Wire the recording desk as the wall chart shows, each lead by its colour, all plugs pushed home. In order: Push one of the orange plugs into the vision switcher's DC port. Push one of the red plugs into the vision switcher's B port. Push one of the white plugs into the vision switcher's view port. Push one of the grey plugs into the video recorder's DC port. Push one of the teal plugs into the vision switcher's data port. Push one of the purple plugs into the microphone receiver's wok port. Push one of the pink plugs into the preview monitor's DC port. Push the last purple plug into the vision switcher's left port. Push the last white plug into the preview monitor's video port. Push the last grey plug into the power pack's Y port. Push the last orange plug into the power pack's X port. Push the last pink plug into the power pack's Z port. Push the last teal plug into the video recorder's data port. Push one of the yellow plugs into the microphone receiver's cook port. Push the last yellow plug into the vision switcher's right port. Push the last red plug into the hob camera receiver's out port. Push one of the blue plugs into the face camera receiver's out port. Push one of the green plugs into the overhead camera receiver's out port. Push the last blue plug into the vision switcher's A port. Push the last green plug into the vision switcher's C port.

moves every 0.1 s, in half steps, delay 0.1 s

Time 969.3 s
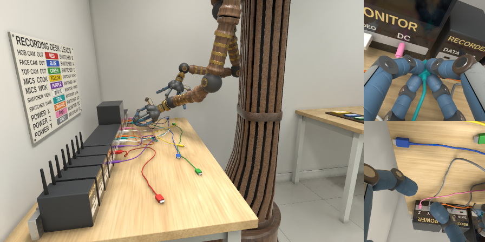C514 R475570674457590503449478417033t500474662i646500657m500526663r354500658e609513678 L419592610410542489457420543014t500516679i514501677m499483678r486501677e540524537

L500490556466512498500t500496497m501508496r505499497
L495496546472510500500t500495497i494499497m501509496r506499497
L480510529480508499500
L473520512490506499500
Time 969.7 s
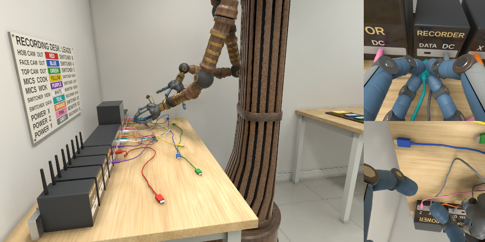C514 R475570674457590503449479417033t500474662i646500657m500526663r354500658e609513678 L417592622409539486462434565013t500516678i513500677m499483679r486501677e528518551

L476518502
L486512497t500497499i497500499m501506497r503499499
L494504496500500500500
hold
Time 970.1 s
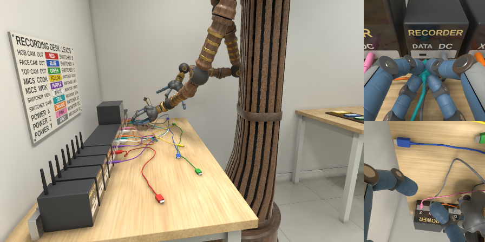C514 R475570674457590503449479417033t500474662i646500657m500526663r354500658e609513678 L413595622409539487463435566013t500516678i513501677m499483679r486501677e525515554

hold
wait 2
L502498496
hold
L502498496
